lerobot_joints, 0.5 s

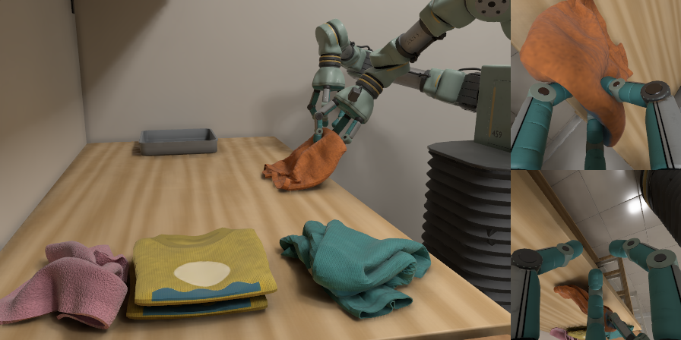R joints 107 55 -84 105 146 -117 -33, 474 -264 97, 9 18 -98, -58 81 10, 34, tips 0 -25 146, 22 13 147, -22 12 146. L joints 130 2 -123 103 -118 68 85, 563 -33 84, 65 -1 -76, 76 -1 65, 6, tips 0 13 143, 8 -6 142, -7 -6 142. Torso joints 108. Base. Camera 915 990 289, -18 -95 -24, -98 19 0
{"right_j1.pos": 106.7, "right_j2.pos": 54.7, "right_j3.pos": -83.5, "right_j4.pos": 104.7, "right_j5.pos": 145.9, "right_j6.pos": -116.8, "right_j7.pos": -32.6, "right_grip.pos": 24, "right_thumb_x.pos": 0.0, "right_thumb_y.pos": -25.2, "right_thumb_z.pos": 146.4, "right_index_x.pos": 21.8, "right_index_y.pos": 12.5, "right_index_z.pos": 146.6, "right_middle_x.pos": -22.0, "right_middle_y.pos": 12.2, "right_middle_z.pos": 146.1, "left_j1.pos": 130.3, "left_j2.pos": 2.1, "left_j3.pos": -122.5, "left_j4.pos": 103.4, "left_j5.pos": -117.6, "left_j6.pos": 68.3, "left_j7.pos": 84.8, "left_grip.pos": 4, "left_thumb_x.pos": 0.0, "left_thumb_y.pos": 13.3, "left_thumb_z.pos": 143.3, "left_index_x.pos": 8.1, "left_index_y.pos": -5.8, "left_index_z.pos": 142.1, "left_middle_x.pos": -7.4, "left_middle_y.pos": -6.4, "left_middle_z.pos": 142.2, "t1.pos": 108.4, "forward.pos": 0.0, "left.pos": 0.0, "turn_left.pos": 0.0}

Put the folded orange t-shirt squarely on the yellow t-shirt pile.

{"right_j1.pos": 106.7, "right_j2.pos": 54.7, "right_j3.pos": -83.5, "right_j4.pos": 104.7, "right_j5.pos": 145.9, "right_j6.pos": -116.8, "right_j7.pos": -32.6, "right_grip.pos": 24, "right_thumb_x.pos": 0.0, "right_thumb_y.pos": -25.5, "right_thumb_z.pos": 146.5, "right_index_x.pos": 21.8, "right_index_y.pos": 12.6, "right_index_z.pos": 146.0, "right_middle_x.pos": -22.3, "right_middle_y.pos": 12.3, "right_middle_z.pos": 146.2, "left_j1.pos": 129.5, "left_j2.pos": 3.0, "left_j3.pos": -121.2, "left_j4.pos": 98.5, "left_j5.pos": -110.4, "left_j6.pos": 68.5, "left_j7.pos": 76.1, "left_grip.pos": 13, "left_thumb_x.pos": 0.0, "left_thumb_y.pos": -9.9, "left_thumb_z.pos": 129.1, "left_index_x.pos": -17.9, "left_index_y.pos": 10.5, "left_index_z.pos": 119.0, "left_middle_x.pos": 19.4, "left_middle_y.pos": 10.7, "left_middle_z.pos": 118.1, "t1.pos": 108.4, "forward.pos": 0.0, "left.pos": 0.0, "turn_left.pos": 0.0}
